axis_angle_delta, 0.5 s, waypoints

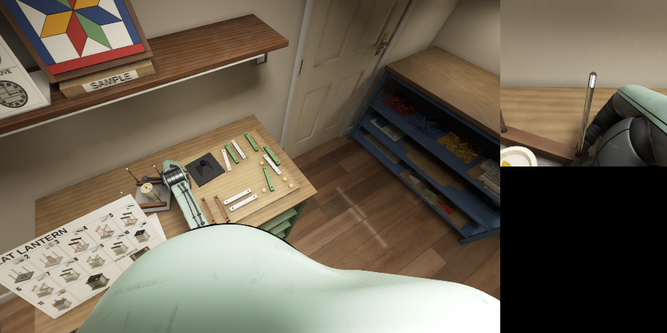R 683 194 57, 10 44 -89, 97 -25 -2, 4, tips 19 40 148, 21 72 150, 8 55 76, -14 51 67. Base. Camera 97 -23 899, 52 -18 -83, -33 -95 0

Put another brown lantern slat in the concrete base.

position: 0.0 0.0 -1.7; rotation: 0.41 -0.83 0.37 0.6; gripper: 0.0; thumb: 0.3 1.5 -0.5; index: 0.2 -1.5 -0.5; middle: 0.0 0.0 0.0; ring: 0.0 0.0 0.0
base: 0.0 0.0 0.0
